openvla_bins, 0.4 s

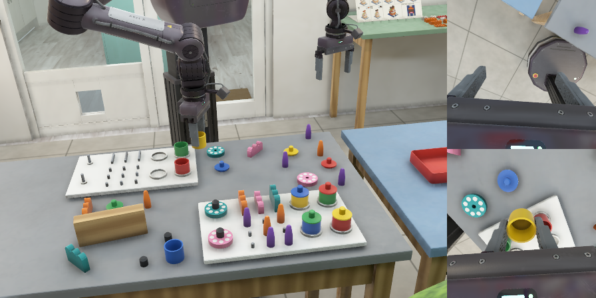R -71 -31 1284, 6 88 47, -29 47 -84, 40. L 364 -254 1514, 5 88 47, -88 27 -40, 110. Base. Camera 686, -5 -88 -47

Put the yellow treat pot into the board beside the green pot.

64 121 162 128 128 128 3 128 128 128 128 128 128 255 128 128 128
